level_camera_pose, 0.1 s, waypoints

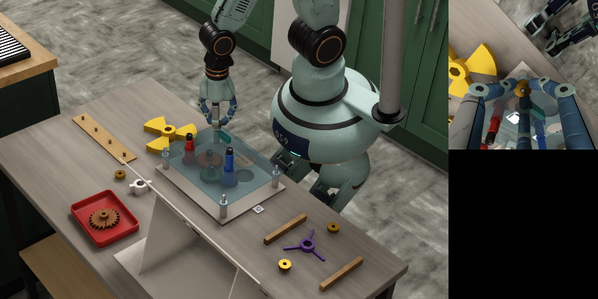R 0 1048 1422, 1 100 0, 82 -1 -58, 21, tips 0 -19 146, 16 9 145, -15 11 145. Base. Camera 1115, 1 63 78, 100 -2 0
R500762606501600500582499442021t500500500i500500500m500500500 B500500500

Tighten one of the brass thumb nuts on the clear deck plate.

R500762606501600500546500411007t500515493i482490489m516486489 B500501500
